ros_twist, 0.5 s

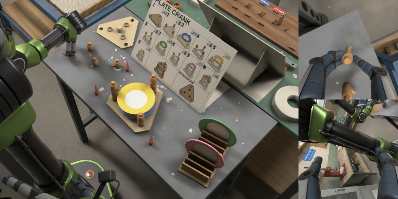R 122 -346 1420, -52 79 -32, 55 2 -84, 126, tips 0 -75 146, 12 74 147, -12 74 147. L 241 471 882, -25 3 -97, 12 99 0, 18, tips 0 17 145, 12 -19 146, -12 -17 147. Base. Camera 228 -602 2019, 19 51 -84, 94 -35 0

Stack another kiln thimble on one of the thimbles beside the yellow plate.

right_twist: {linear: {x: 0.000, y: 0.000, z: 0.000}, angular: {x: 0.00, y: 0.00, z: 0.00}}
right_gripper: {position: 0.126}
right_thumb: {thumb_x: 0.000, thumb_y: 0.000, thumb_z: 0.000}
right_index: {index_x: 0.000, index_y: 0.000, index_z: 0.000}
right_middle: {middle_x: 0.000, middle_y: 0.000, middle_z: 0.000}
left_twist: {linear: {x: 0.064, y: -0.084, z: 0.109}, angular: {x: 0.00, y: 0.00, z: -0.25}}
left_gripper: {position: 0.004}
left_thumb: {thumb_x: 0.000, thumb_y: 0.000, thumb_z: 0.000}
left_index: {index_x: 0.000, index_y: 0.000, index_z: 0.000}
left_middle: {middle_x: 0.000, middle_y: 0.000, middle_z: 0.000}
cmd_vel: {linear: {x: 0.000, y: 0.000}, angular: {z: 0.000}}
